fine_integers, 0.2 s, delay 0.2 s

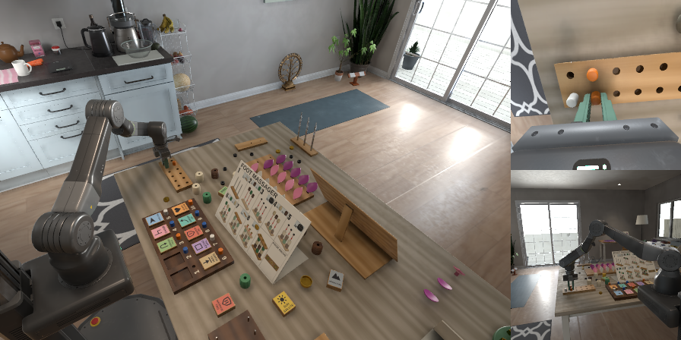R 501 516 40, 0 0 -100, 1 -100 0, 18. Base. Camera 230 -735 1042, 43 63 -65, 84 -54 3
50078,51609,4032,31380,230,63,1797,0,0,0

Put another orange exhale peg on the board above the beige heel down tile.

50161,51629,4706,31378,231,60,0,-6,13,-1
